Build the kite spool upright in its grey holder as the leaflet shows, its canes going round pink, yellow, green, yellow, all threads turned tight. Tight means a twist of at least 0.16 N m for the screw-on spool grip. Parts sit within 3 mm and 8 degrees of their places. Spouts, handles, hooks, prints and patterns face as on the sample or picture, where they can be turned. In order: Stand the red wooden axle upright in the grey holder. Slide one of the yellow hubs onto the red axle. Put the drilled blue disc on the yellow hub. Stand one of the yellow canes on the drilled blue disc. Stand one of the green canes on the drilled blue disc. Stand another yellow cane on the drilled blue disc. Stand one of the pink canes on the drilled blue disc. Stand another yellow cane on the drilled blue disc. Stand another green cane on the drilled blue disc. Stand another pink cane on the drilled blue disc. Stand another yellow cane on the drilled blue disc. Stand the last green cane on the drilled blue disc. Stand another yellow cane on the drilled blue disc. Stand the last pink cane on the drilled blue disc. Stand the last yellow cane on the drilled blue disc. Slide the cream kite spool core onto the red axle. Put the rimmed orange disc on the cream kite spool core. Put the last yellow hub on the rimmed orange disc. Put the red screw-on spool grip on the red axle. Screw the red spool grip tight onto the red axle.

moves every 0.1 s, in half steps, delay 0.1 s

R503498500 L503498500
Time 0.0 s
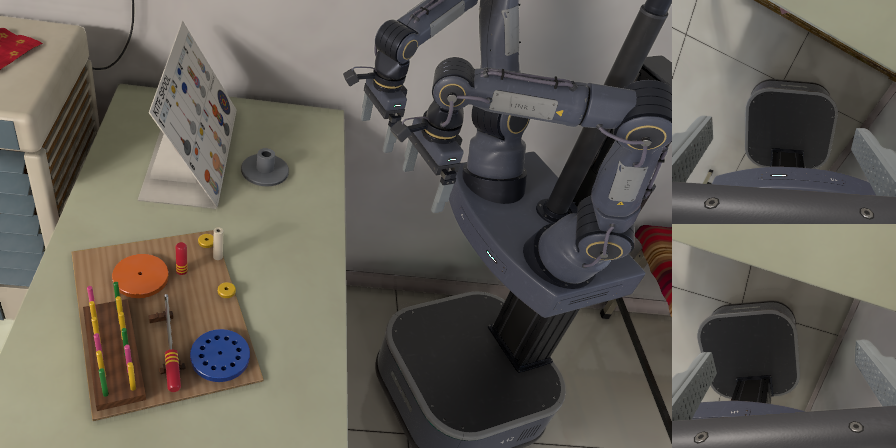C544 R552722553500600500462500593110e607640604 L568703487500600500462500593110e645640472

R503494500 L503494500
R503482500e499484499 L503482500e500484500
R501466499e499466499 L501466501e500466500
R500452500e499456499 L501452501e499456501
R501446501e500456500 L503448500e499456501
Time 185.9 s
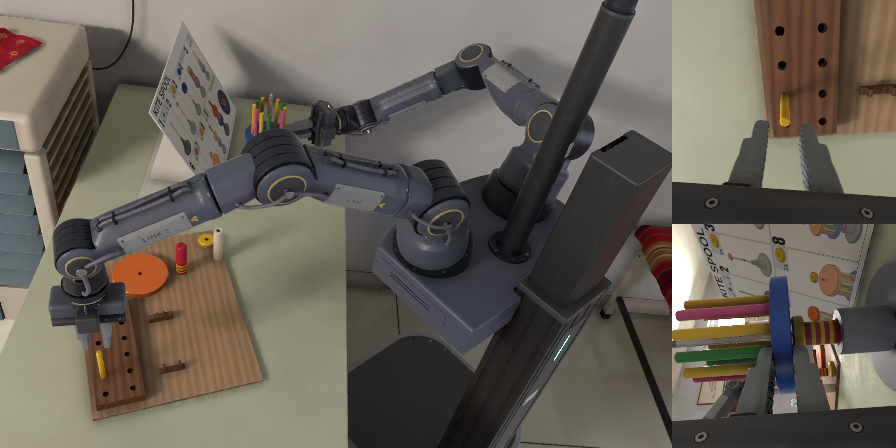C544 R501751584413500451500600500014e616707616 L431749416500600500598500519024e500661440

L504536499
L503534500
L501530501
L503516500
L503506500
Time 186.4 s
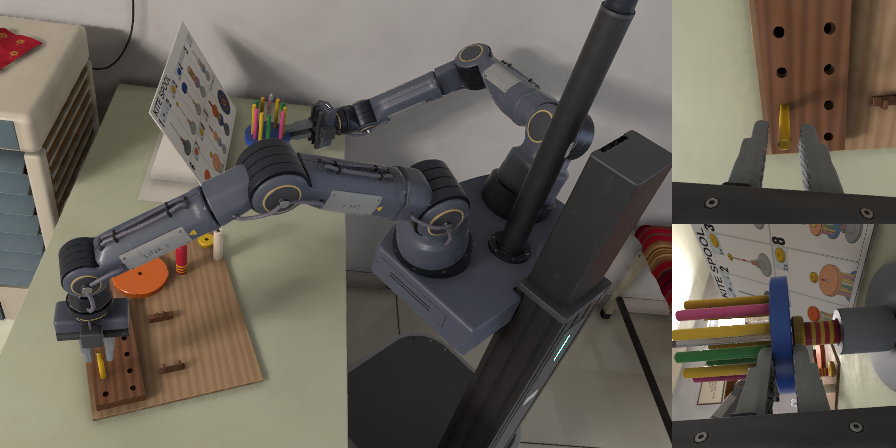C544 R500751584413500451500600500014e616707616 L431758416499600500598500520024e498665439

hold
L503498500500500500476
hold
hold
hold
hold
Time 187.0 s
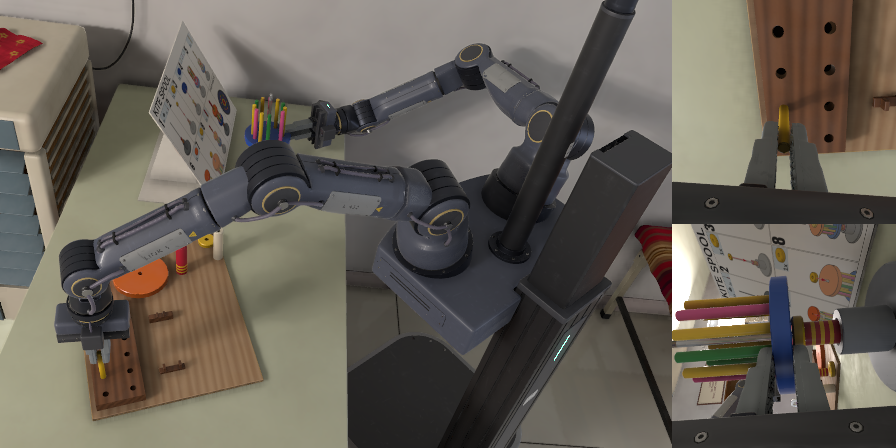C544 R501751584413500451500600500014e616707616 L431758415500600500598500520008e498665439

hold
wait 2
L503472500
L503448503
L509428517500504500500
L519430535500508500500
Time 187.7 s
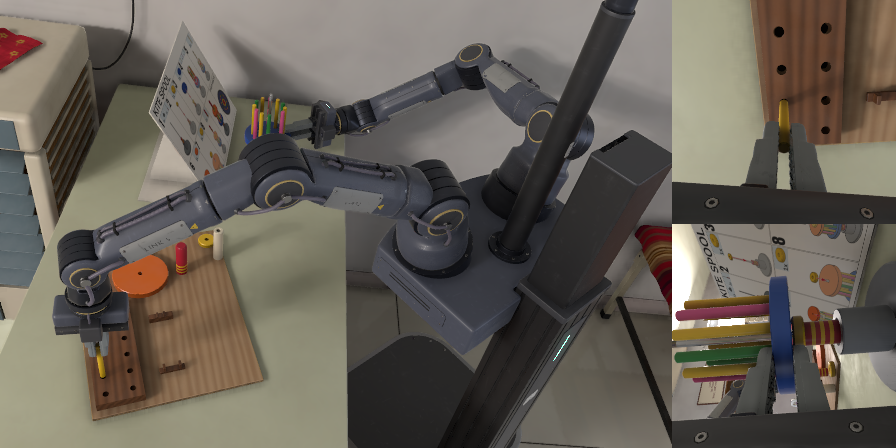C544 R501751584413500451500600500014e616707616 L431752416499600500598501519008e499663439

L532440565500516500500
L543460587500522500500
L548470600500524500500
L551474603500524500500
L551476600500524500500
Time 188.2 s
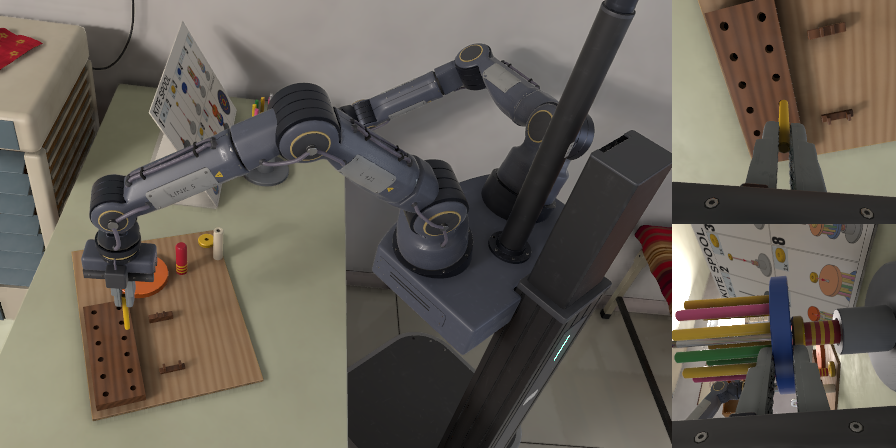C544 R501751584413500451500600500014e616707616 L440740436499600500600501503008e507644446

L551476603501524499500
L549474601501524499500
L548476603500524500500
L549476604500524500500
L551476603500524500500
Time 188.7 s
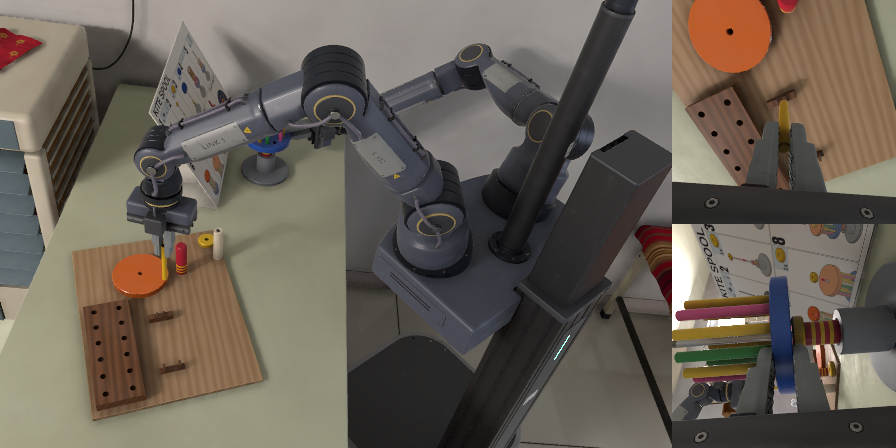C544 R500751584413500451500600500014e616707616 L452734462499600500598501481008e517632454

L549474601501526499500
L549474601501526499500
L549476601500524500500
L549476601500524500500
L548476600500524500500
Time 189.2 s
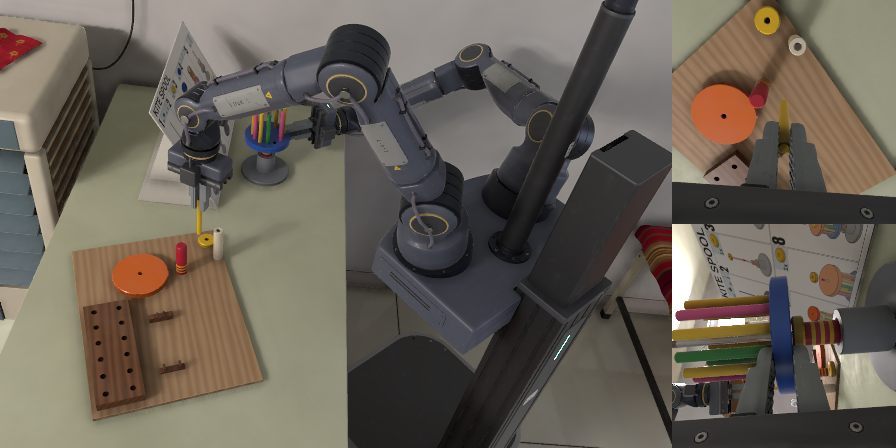C544 R501751584413500451500600500014e616707616 L465728489499600500592501460008e523626459

L548474600500524500500e499498516
L549476604500524500500
L551476603501524499500
L549476604501526499500
L548476600500524500500
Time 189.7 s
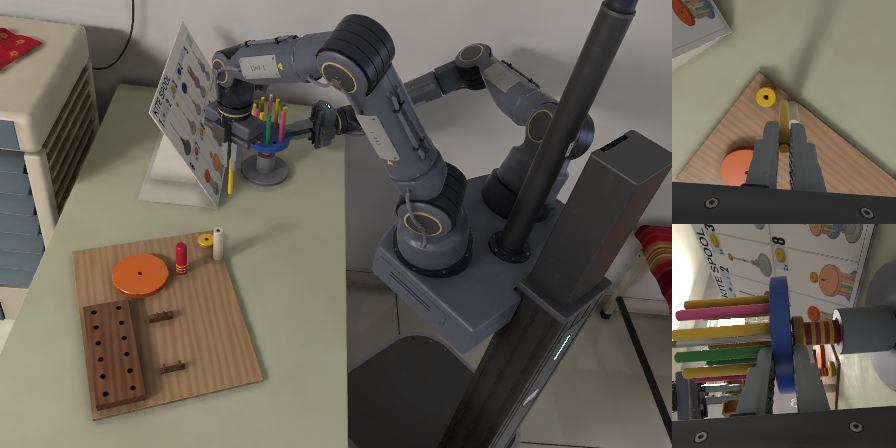C544 R501751584413500451500600500014e616706616 L477722515500600500580500441008e524625464

L548476600500524500500
L548476600500524500500
L549476601501524499500
L548478600501524499500
L545478600500524500500
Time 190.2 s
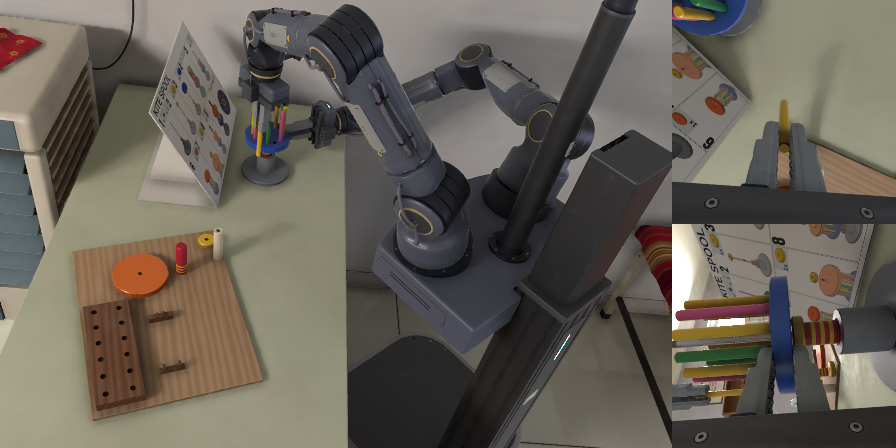C544 R501751584413500451500600500014e616707616 L489717542500600500565500424008e520627475

L541484599500522500500
L529498590501516501500
L515514579501508501500
L504524568
L498524554
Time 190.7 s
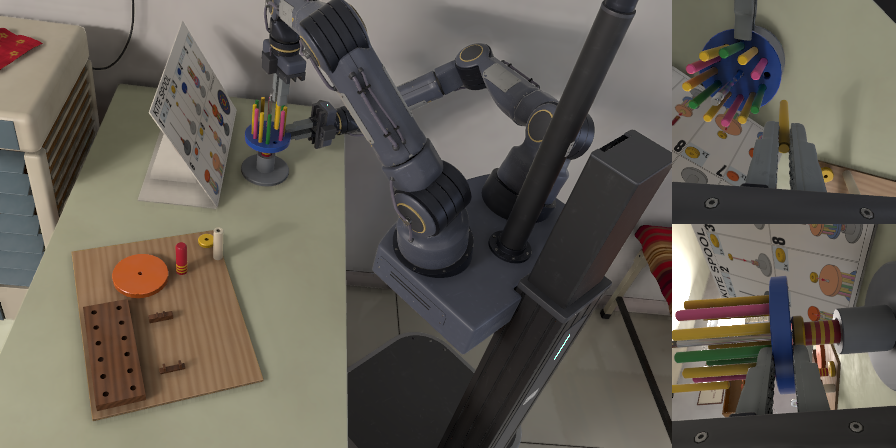C544 R501751584413500451500600500014e616706616 L496716566500600499554500416008e516633492

L499514530
L502504510
L501498499
hold
hold
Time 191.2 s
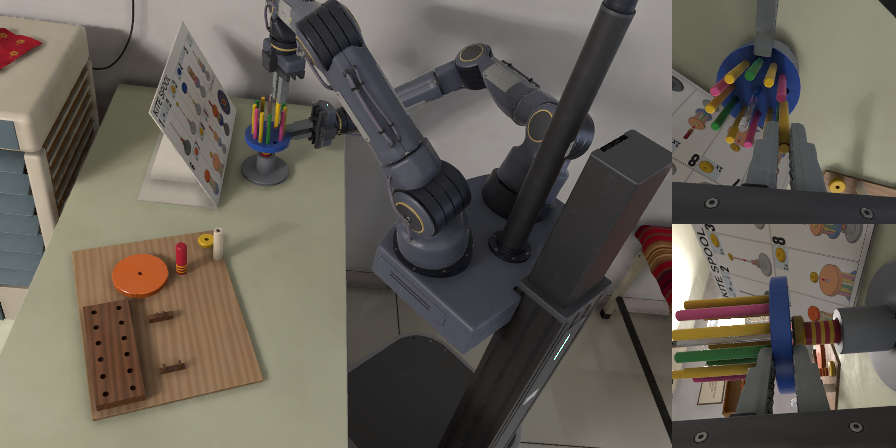C544 R501751584413500451500600500014e617706616 L496719572500600500554500416008e515637499

hold
hold
L500500497
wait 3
L503516497
L503536497501500499500
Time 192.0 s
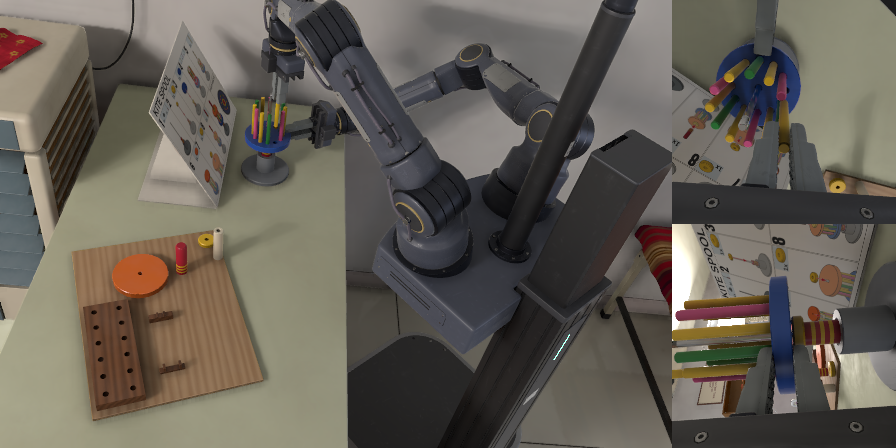C544 R501751584413500451500600500014e616706616 L496719571500600500554500416008e515637499

L503548497
L503548497
L503536497
L503524497
L503518497
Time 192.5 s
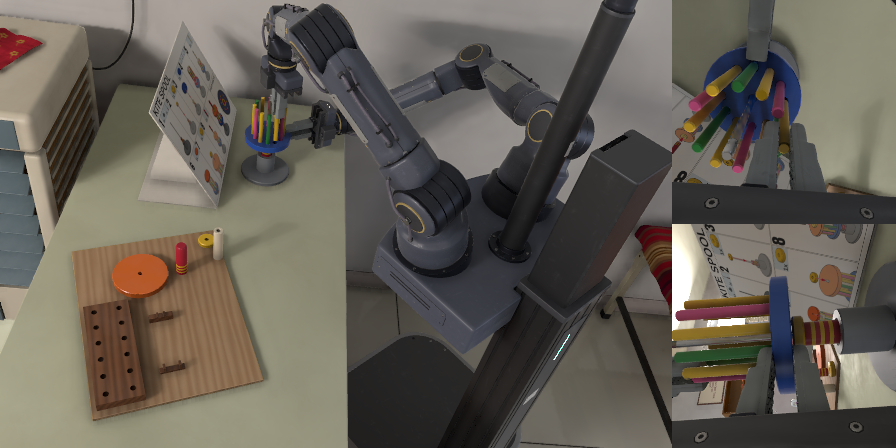C544 R501751584413500451500600500014e616706616 L496730571500600500554500416008e513640500

L501516499
L501516499
L501516499
hold
hold
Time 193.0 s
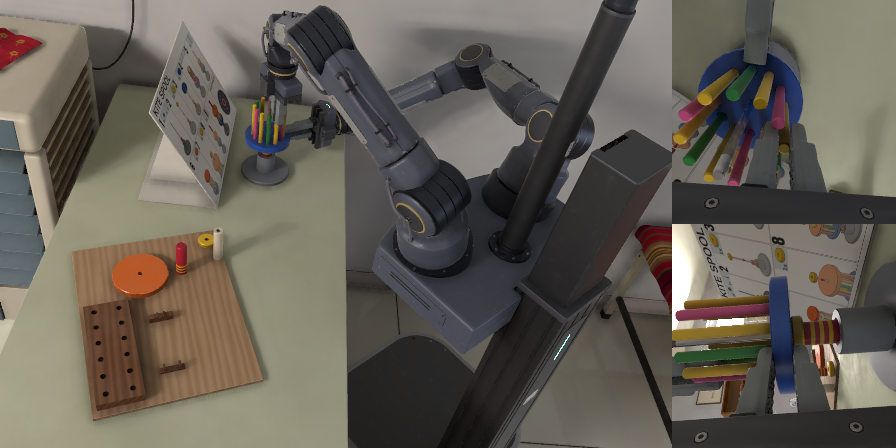C544 R501751584413500451500600501014e616706616 L496734571500600501554500416008e512641502

L501498499
hold
hold
hold
L501500499500500500516
